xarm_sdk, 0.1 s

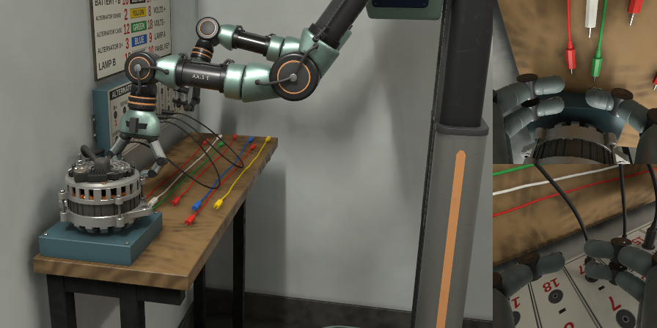R 605 -120 143, 21 42 -88, 9 89 44, 17, tips 0 -18 128, 12 16 130, -12 16 130. L 575 305 85, 7 15 -99, -100 4 -7, 19, tips 0 19 130, 12 -17 130, -12 -17 131. Base. Camera 82 1459 501, 20 -93 -30, -98 -22 1
right.set_servo_cartesian([605.2, -119.7, 142.8, 153.4, 8.6, 169.8])
right.set_gripper_position(115)
right.move_thumb(0.0, -17.8, 128.4)
right.move_index(11.5, 16.1, 130.0)
right.move_middle(-11.5, 16.4, 130.1)
left.set_servo_cartesian([574.8, 305.4, 84.5, -176.1, 8.6, -91.5])
left.set_gripper_position(127)
left.move_thumb(0.0, 18.7, 129.6)
left.move_index(11.5, -17.2, 130.3)
left.move_middle(-11.5, -17.4, 130.8)
base.move(0.0, 0.0, 0.0)

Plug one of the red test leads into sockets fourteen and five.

right.set_servo_cartesian([602.1, -140.1, 136.5, 156.2, 6.5, 161.2])
right.move_thumb(0.0, -17.7, 129.1)
right.move_index(11.5, 17.1, 131.0)
right.move_middle(-11.5, 17.0, 130.1)
left.set_servo_cartesian([579.7, 309.4, 69.3, -176.1, 8.6, -88.5])
left.set_gripper_position(129)
left.move_thumb(0.0, 18.6, 129.5)
left.move_index(11.5, -17.3, 130.3)
left.move_middle(-11.5, -17.8, 131.1)
base.move(0.2, -0.1, 0.0)
